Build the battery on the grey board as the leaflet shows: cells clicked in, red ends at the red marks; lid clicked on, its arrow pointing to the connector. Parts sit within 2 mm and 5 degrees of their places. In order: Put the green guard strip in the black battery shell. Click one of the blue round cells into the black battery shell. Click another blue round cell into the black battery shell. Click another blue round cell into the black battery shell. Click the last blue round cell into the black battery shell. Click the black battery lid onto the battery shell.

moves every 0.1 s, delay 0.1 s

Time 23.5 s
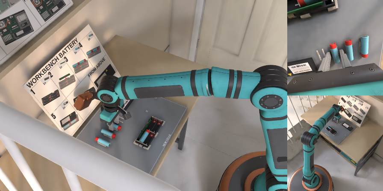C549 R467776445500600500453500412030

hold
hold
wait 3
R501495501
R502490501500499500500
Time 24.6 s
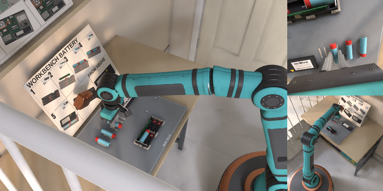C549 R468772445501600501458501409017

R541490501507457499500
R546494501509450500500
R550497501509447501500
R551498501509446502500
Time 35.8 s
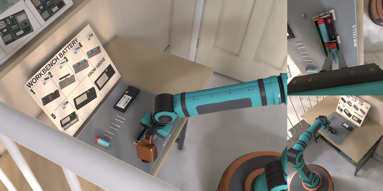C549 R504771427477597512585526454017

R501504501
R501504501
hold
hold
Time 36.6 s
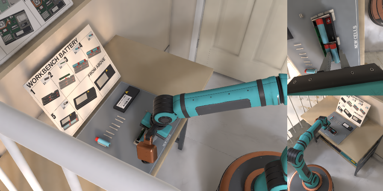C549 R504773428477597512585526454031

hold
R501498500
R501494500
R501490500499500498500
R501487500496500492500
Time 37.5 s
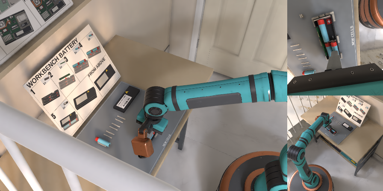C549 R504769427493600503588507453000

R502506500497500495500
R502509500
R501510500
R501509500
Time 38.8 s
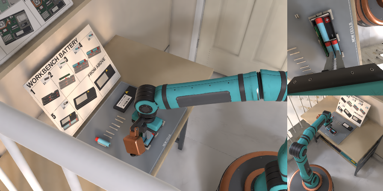C549 R500769427500600500582500443019

R449494497500549500500
R443497497500555501500
R440499497500558501500
R440499497501558501500
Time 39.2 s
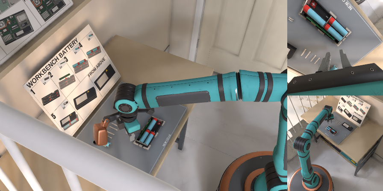C549 R482767426500600500534499406030

R443499497501554500500
R450500497500548501500
R462501498500537501500
R475502499500526501500
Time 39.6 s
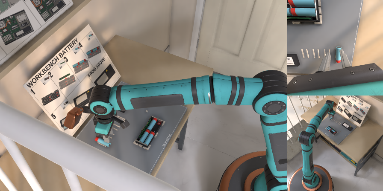C549 R461768425500600500469500405030

R487503500500514501500
R496503500
R500502500
R501502500
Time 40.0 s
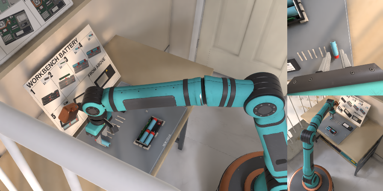C549 R456769424500600500452500412030

hold
hold
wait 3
R501501501
R501505501
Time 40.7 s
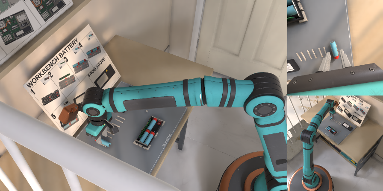C549 R456770424500600500453500412030

R501510501
R501512501
R501511501
R500508501
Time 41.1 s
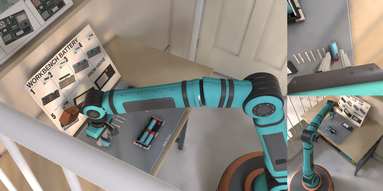C549 R456774425500600500453500412030

R501504500500500500500
R501501500
hold
R501498501500500500470
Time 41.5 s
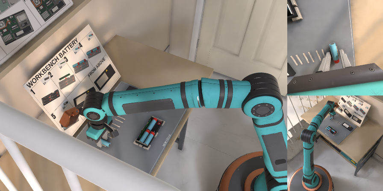C549 R456776425500600500453500412030

hold
hold
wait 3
R501495500
R502490500
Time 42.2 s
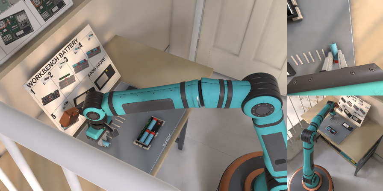C549 R456776425500600500453500412017

R506484502500504500500
R512480504499509501500
R524480508498518502500
R535484512496527503500
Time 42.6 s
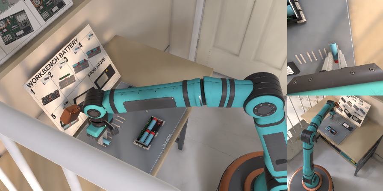C549 R457772425500600500449500414017

R546490516496536504500
R552495518496541505500
R556498519496544506500
R557498519497544507500
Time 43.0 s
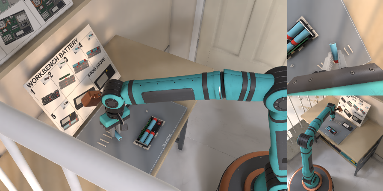C549 R472768430494600496419492442017

R557498519498544507500
R556498518500544507500
R555498518501544507500
R553499517501541506500
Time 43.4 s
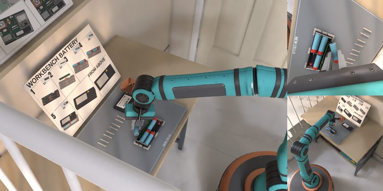C549 R492768437483598499402483495017

R545500515501535505500
R535502511502527504500
R522505507502517502500
R511506503
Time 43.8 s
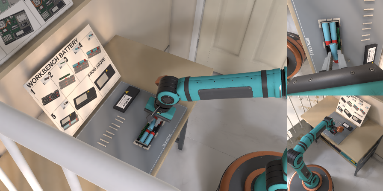C549 R509768443477597509411475539017

R504506501500503500500
R502504500
R501502500
hold
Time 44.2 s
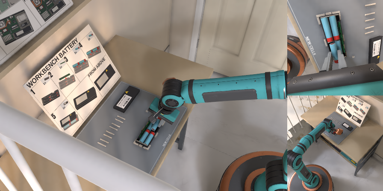C549 R512771444477597512415474546017

hold
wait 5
R502499499
R502501499
R502503499
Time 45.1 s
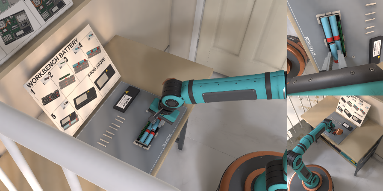C549 R512771444477597512415474546017

R501504499
R501505500
hold
hold
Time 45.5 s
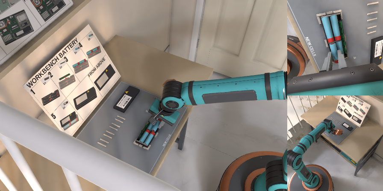C549 R512773443477597512415474546017

hold
hold
R501499499500500500515
R501499499500500500505
hold
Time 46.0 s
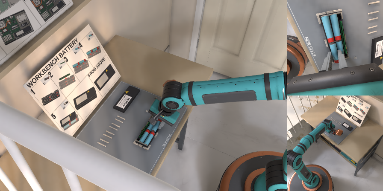C549 R512773443477597512415474546029

hold
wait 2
R501496500
R501492500500500499500
R501488500498500495500
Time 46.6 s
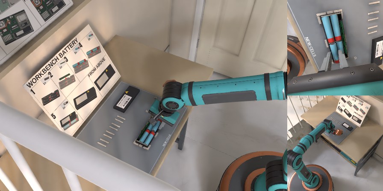C549 R512773443477597512415474546022

R500487500494500489500
R500489500491500484478
R500494500491500483500
R501500500493500487500
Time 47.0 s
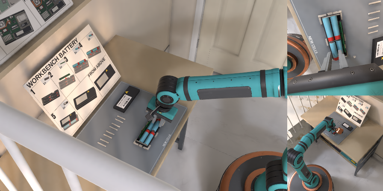C549 R512769443488599506413487547012

R501505500496500492500
R501508500
R501509500
R501509500
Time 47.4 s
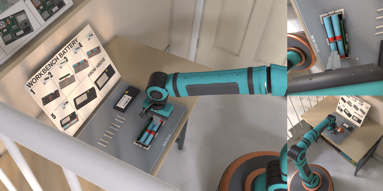C549 R512771443501600500412500547000

R501509500
R501508500
R501505500
hold
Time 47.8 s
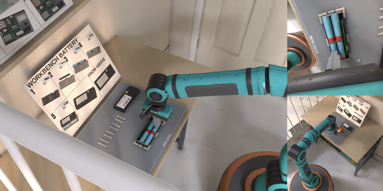C549 R512773443501600500412500547000

hold
R501501500
R500496501
R496490506
R491484512500500501540
R482484523500500501540
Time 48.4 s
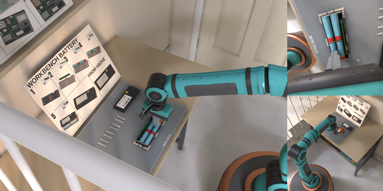C549 R511772444501600500412501547000

R473488533500500500540
R465494543500500500540
R460498548500500500526
R458499551
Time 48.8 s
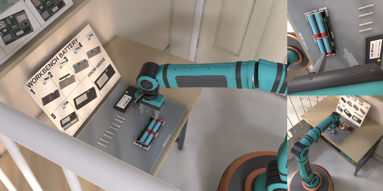C549 R502767455501600500412501547067

R458499551
R461499548
R466499542
R474501532
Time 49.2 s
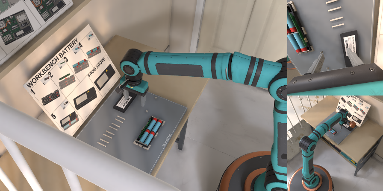C549 R487767473501600499412501547072

R483502522
R491503512
R497504505
R500503500
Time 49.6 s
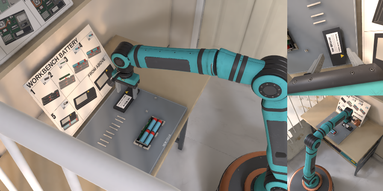C549 R479768483501600500412501547072

R501502499
hold
hold
hold
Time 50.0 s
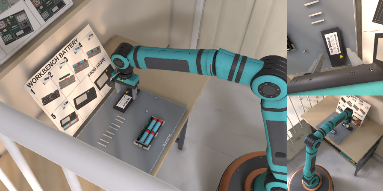C549 R479770483500600500412500547072

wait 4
R501499499
hold
hold
R501502499
R501507499
R501512499
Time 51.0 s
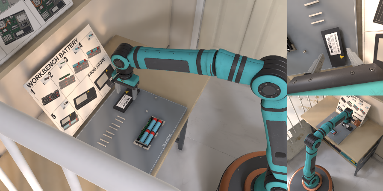C549 R479770482500600500412500547072

R501515500
R501514500
R501511500
R501506499
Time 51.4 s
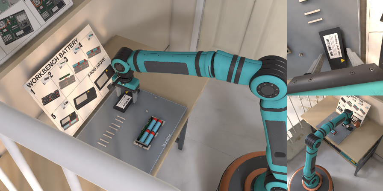C549 R479776482500600500412500547072

hold
hold
R500498500501500500460
R500499500500500500460
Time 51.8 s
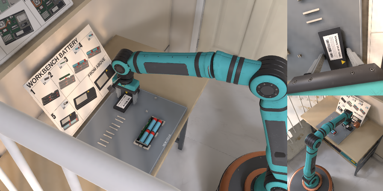C549 R479777482500600500412500547070

R500499500500500500460
R501499500500500500490
R501499500500500500490
R501499500500500501490
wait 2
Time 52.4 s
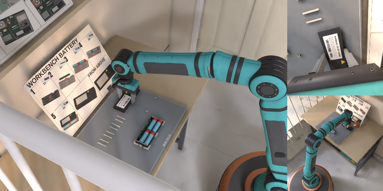C549 R479777482500600500412500547055

hold
hold
R501499500500500500500
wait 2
R501495500
R501490498
R503484493
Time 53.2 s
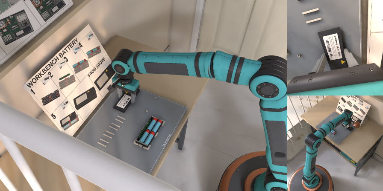C549 R479777482500600500412500547055

R506481485
R512481472
R516485461
R520490451
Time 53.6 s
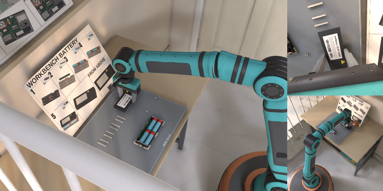C549 R481771478500600501412500547055

R521495445
R522498444
R522499446
R519499453
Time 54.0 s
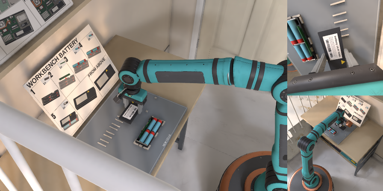C549 R488769459500600501412500547055

R516500461
R510501474
R506501486
hold
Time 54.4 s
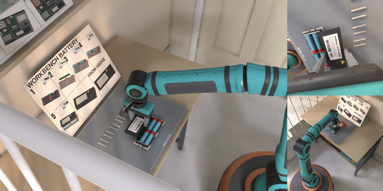C549 R494770444500600501412500547055

hold
hold
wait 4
R507499497
R513499494
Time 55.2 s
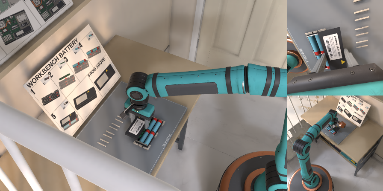C549 R494770443500600500412500547055

R520499490
R524499488
R523500488
R518502491
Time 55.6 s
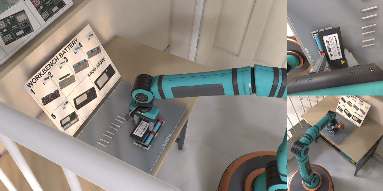C549 R500770440500600500412500547055

R511503495
R505504498
R502504499
R501504500
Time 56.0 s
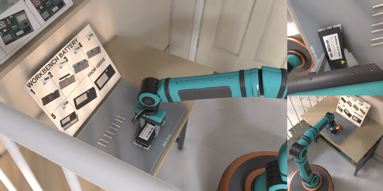C549 R505772437500600500412500547055

R501504500
R501503500
hold
hold
